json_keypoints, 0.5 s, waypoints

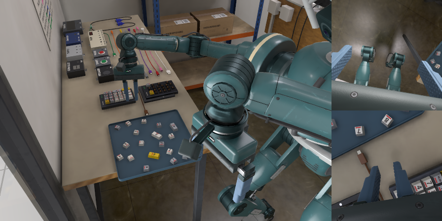R 418 -507 861, 17 31 -94, 88 -47 0, 23. L 479 41 1047, 0 0 -100, 0 -100 0, 110. Base. Camera 714 264 1465, -38 -67 -64, -85 53 -4
{"right": {"points": [397.7, -544.2, 973.1, 398.7, -496.9, 860.7, 437.0, -517.2, 860.9]}, "left": {"points": [479.0, 41.5, 1167.2, 479.2, -23.5, 1047.2, 479.0, 106.5, 1047.2]}, "base": [0.0, 0.0, 0.000]}

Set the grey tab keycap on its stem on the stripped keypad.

{"right": {"points": [473.2, -510.4, 971.8, 447.3, -471.7, 859.1, 490.4, -466.5, 859.3]}, "left": {"points": [479.0, 41.2, 1167.2, 479.2, -23.8, 1047.2, 479.0, 106.2, 1047.2]}, "base": [-0.1, 0.0, 0.000]}
